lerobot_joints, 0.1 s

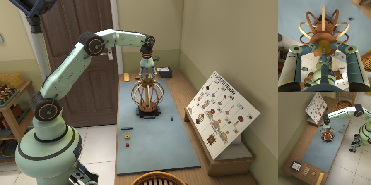R joints -32 39 62 -3 75 123, 524 324 296, 0 1 -100, -1 -100 -1, 35, tips 0 -26 145, 21 12 145, -23 12 146. Torso joints 307. Base. Camera 408 -765 851, 4 85 -52, 100 -8 -5
{"j1.pos": -31.9, "j2.pos": 38.6, "j3.pos": 61.9, "j4.pos": -2.5, "j5.pos": 74.7, "j6.pos": 123.3, "grip.pos": 24, "thumb_x.pos": 0.0, "thumb_y.pos": -25.7, "thumb_z.pos": 145.4, "index_x.pos": 21.5, "index_y.pos": 12.0, "index_z.pos": 145.5, "middle_x.pos": -22.7, "middle_y.pos": 12.3, "middle_z.pos": 145.7, "t1.pos": 307.1, "forward.pos": 0.0, "left.pos": 0.0, "turn_left.pos": 0.0}

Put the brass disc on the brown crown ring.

{"j1.pos": -31.9, "j2.pos": 38.6, "j3.pos": 61.9, "j4.pos": -2.6, "j5.pos": 74.7, "j6.pos": 123.3, "grip.pos": 14, "thumb_x.pos": 0.0, "thumb_y.pos": -23.6, "thumb_z.pos": 144.4, "index_x.pos": 16.9, "index_y.pos": 9.7, "index_z.pos": 142.9, "middle_x.pos": -17.3, "middle_y.pos": 10.3, "middle_z.pos": 143.3, "t1.pos": 307.1, "forward.pos": 0.0, "left.pos": 0.0, "turn_left.pos": 0.0}
